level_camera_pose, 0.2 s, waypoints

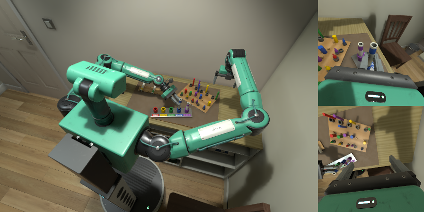R 394 763 734, -1 100 0, 96 1 -27, 110. L 126 917 710, 68 44 -59, -65 0 -76, 17. Base. Camera 1044, -1 80 60, 100 1 0
R598691433499600500596501473110 L532729427568544441435500424017 B500500500

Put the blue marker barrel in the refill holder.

L532729428568543441435500424013
